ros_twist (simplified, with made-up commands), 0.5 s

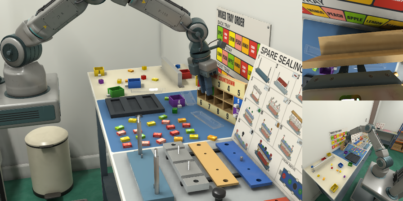R 681 -217 84, 20 6 -98, 27 -96 0, 22. Base. Camera 205 -1472 558, 20 91 -36, 97 -22 -3

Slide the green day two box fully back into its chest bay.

twist: {linear: {x: -0.011, y: -0.004, z: 0.000}, angular: {x: 0.00, y: 0.00, z: 0.00}}
gripper: {position: 0.022}
cmd_vel: {linear: {x: 0.000, y: 0.000}, angular: {z: 0.000}}
